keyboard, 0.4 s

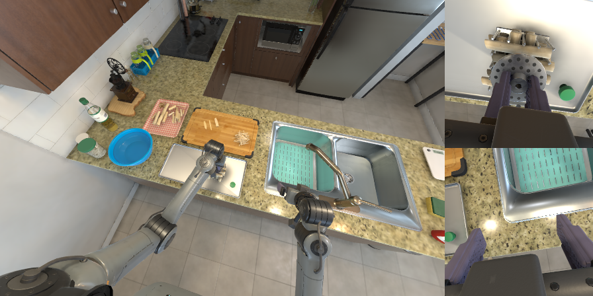R 292 653 137, 13 87 48, 97 0 -26, 94. L -33 794 293, 0 100 0, 96 0 -27, 23. Base. Head 15 63. Camera 1814, 0 89 45, 100 0 0

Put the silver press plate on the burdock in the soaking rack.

L> f9 x4
